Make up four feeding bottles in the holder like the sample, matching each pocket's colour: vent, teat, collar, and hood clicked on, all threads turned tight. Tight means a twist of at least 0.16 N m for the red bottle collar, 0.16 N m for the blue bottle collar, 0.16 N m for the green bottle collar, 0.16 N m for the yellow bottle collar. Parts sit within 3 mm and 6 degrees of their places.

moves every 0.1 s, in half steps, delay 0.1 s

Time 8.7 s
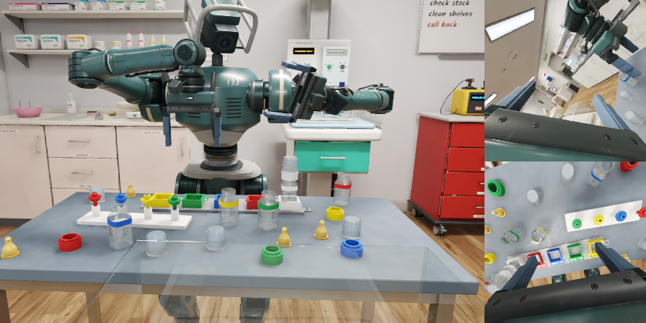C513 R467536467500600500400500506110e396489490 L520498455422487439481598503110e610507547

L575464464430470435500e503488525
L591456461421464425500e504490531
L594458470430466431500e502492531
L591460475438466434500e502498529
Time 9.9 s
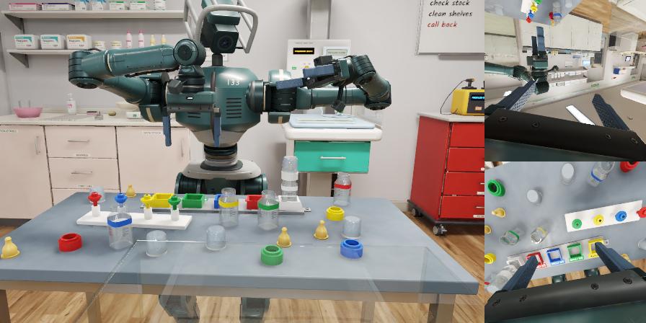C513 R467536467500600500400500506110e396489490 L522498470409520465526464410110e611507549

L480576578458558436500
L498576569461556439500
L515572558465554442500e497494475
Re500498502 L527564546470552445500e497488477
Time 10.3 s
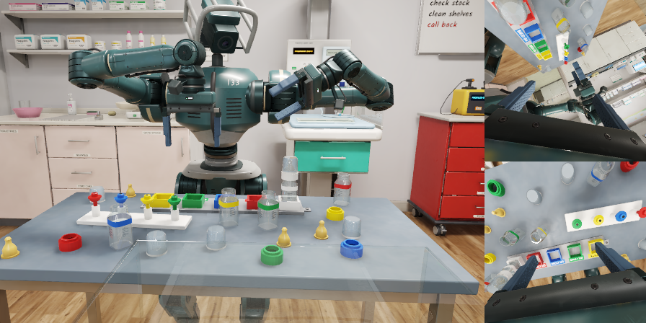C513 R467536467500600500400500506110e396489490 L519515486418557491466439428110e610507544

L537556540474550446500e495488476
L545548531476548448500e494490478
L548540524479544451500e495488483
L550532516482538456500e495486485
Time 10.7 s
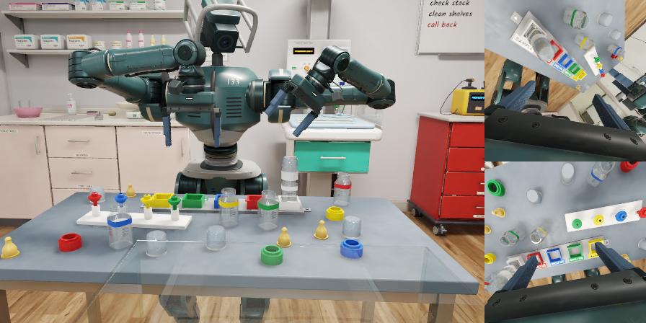C513 R467536467500600500400499506110e396489490 L527527494446584502422451461110e609504540

L549524512486534460500e496490487
L547516510489530463500e496488489
L546510505491526465500
L542506502492522470500
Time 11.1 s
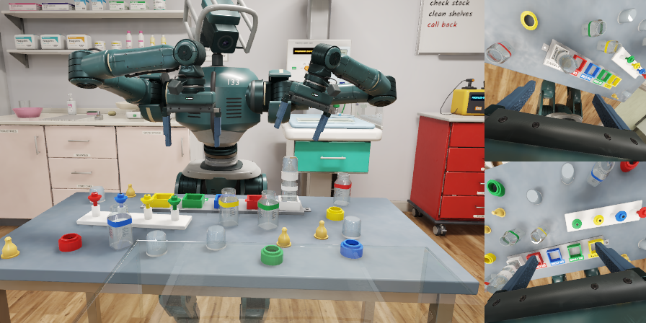C513 R467536467500600500400500506110e396489490 L538532496474597503404475487110e609502538

L536504503493520474500
L530500502495516476500
L524498501498512481500
L520498500499510485500
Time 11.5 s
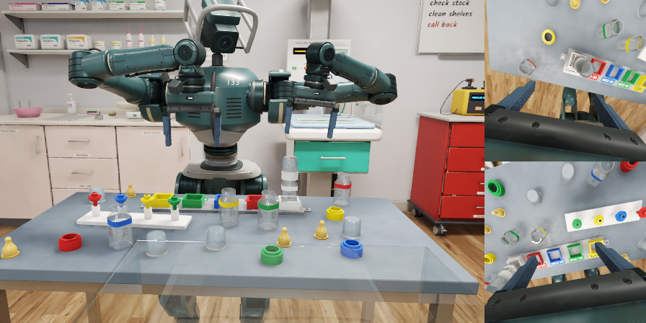C513 R467536467500600500400500506110e396489490 L545532497493600501400493501110e608501536

L514500501498506489500
L508500500499504494500
hold
L500500500
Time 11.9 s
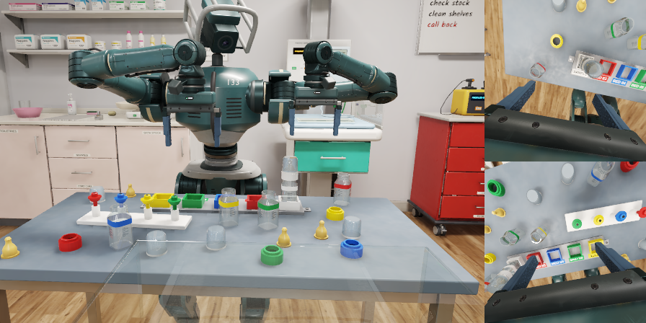C513 R467536467500600500400500506110e396489490 L548532497500600500400500506110e608500535

hold
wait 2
R528524493500494500460 L516516503500500500460
R560550486500488500460 L538534506500500500460
R584568480500486500460 L564556509500500502460
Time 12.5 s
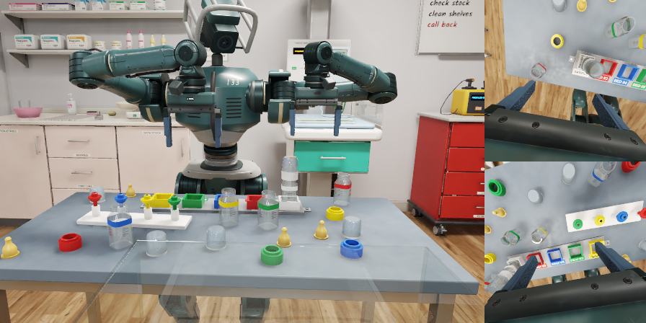C513 R471539466500600500400500503101e402492487 L550534497500600500400500506101e609503540

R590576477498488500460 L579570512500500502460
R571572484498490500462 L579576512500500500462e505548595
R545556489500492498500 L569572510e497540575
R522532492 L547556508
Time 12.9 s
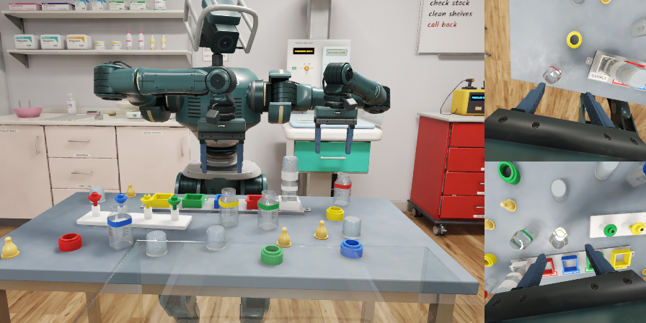C513 R487554462499600500400499494065e417500484 L567550499499600500400499506065e611514560

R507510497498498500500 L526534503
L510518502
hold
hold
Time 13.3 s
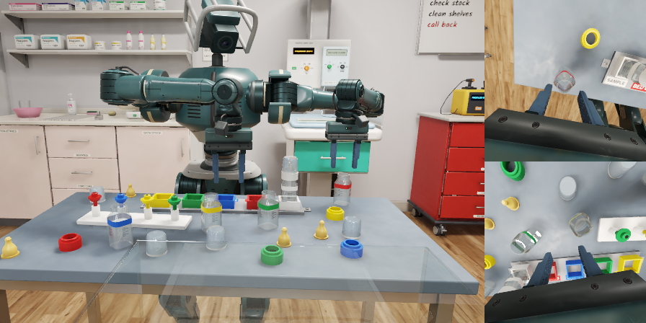C513 R489557462500600500400500492050e418501484 L572557500499600500400499506050e610515564

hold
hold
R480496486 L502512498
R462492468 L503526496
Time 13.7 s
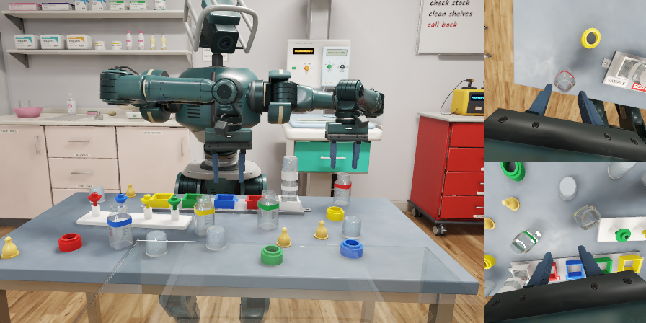C513 R489557462500600500400500492050e416500484 L572557500500600500400500506050e610515564

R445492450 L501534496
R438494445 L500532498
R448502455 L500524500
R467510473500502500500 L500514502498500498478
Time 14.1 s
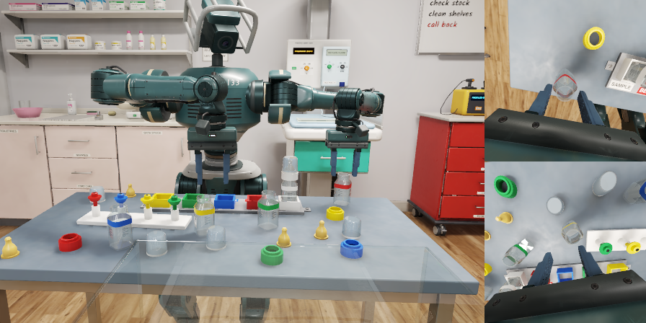C513 R477555451500600500400500493050e409501485 L572564500500600500400500506050e610515564

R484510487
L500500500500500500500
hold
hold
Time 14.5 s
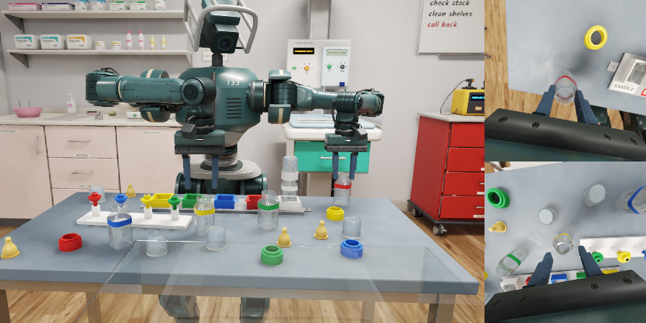C513 R474557449500600500400500493050e408501485 L572565500500600500400500505033e610515564

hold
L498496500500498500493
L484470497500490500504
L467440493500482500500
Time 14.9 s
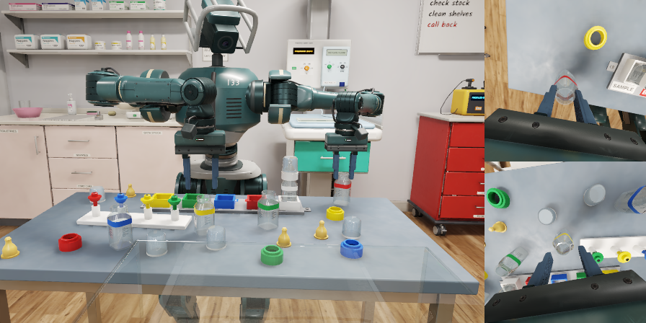C513 R474557449500600500400500493050e408501485 L571562499500600500400500502033e610514563

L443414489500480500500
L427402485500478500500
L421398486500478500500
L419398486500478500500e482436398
